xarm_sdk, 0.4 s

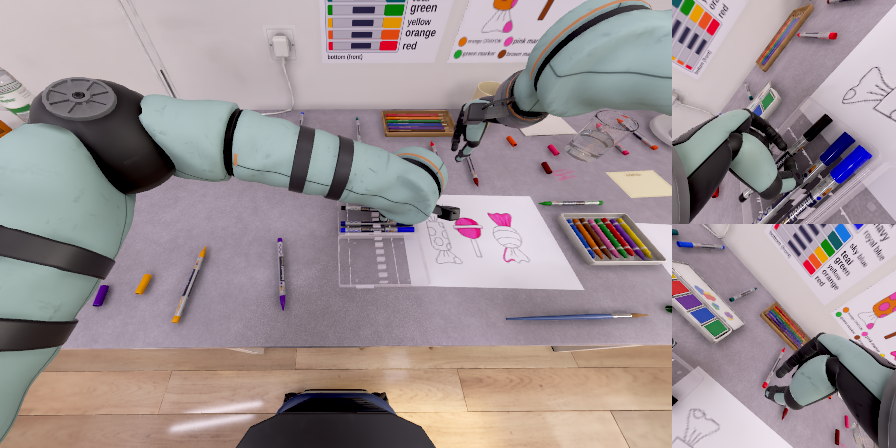R 621 -221 121, 0 0 -100, 100 -3 0, 7, tips 13 25 105, 13 53 105, 5 37 62. L 570 -93 9, -1 4 -100, -100 0 1, 6, tips 15 -26 90, 15 -51 92, 5 -38 53. Base. Head 0 33. Camera 289 -2 386, 55 0 -84, 0 -100 0
right.set_servo_cartesian([620.6, -221.2, 121.1, -179.8, 0.1, 88.3])
right.set_gripper_position(73)
right.move_thumb(12.7, 25.3, 104.5)
right.move_index(13.0, 52.7, 105.2)
right.move_middle(5.4, 36.8, 61.9)
left.set_servo_cartesian([570.0, -92.8, 8.5, 179.6, 2.3, -90.0])
left.set_gripper_position(67)
left.move_thumb(15.2, -25.7, 90.2)
left.move_index(14.9, -51.4, 91.7)
left.move_middle(5.5, -37.8, 52.7)
base.move(0.0, 0.0, 0.0)
head.move(-0.1, 33.0)

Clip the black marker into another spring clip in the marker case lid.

right.set_servo_cartesian([620.5, -221.2, 121.2, -179.8, 0.1, 88.3])
right.move_thumb(12.8, 24.6, 104.6)
right.move_index(12.4, 53.0, 105.6)
right.move_middle(5.4, 36.8, 62.0)
left.set_servo_cartesian([569.1, -92.7, 13.7, 179.6, 2.3, -90.0])
left.set_gripper_position(70)
left.move_thumb(15.3, -24.8, 90.3)
left.move_index(14.8, -53.1, 91.7)
left.move_middle(5.5, -36.9, 61.3)
